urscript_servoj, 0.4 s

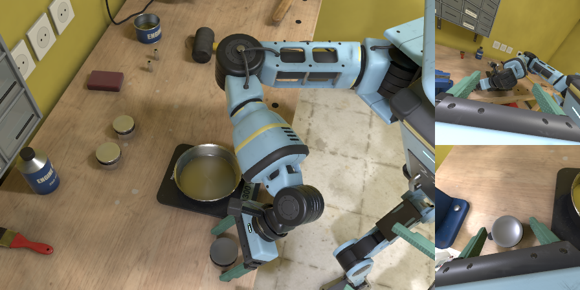R joints 122 35 -105 121 -133 90 109, 537 -165 906, 63 -21 -75, -32 -95 0, 90. L joints 66 30 -20 141 -103 58 15, 392 36 1134, 27 -96 -7, -94 -28 21, 110. Torso joints 387. Camera 704 127 1741, -28 -52 -81, -88 48 -1
servoj([2.1360, 0.6080, -1.8283, 2.1141, -2.3274, 1.5740, 1.9104]) # right
rq_move(47) # right
servoj([1.1538, 0.5311, -0.3533, 2.4655, -1.8016, 1.0058, 0.2605]) # left
rq_move(0) # left
set_torso([0.387])

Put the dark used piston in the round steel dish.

servoj([2.1312, 0.6121, -1.8366, 2.1090, -2.3380, 1.5598, 1.9138]) # right
rq_move(166) # right
servoj([1.1569, 0.5307, -0.3533, 2.4652, -1.8014, 1.0071, 0.2623]) # left
set_torso([0.386])
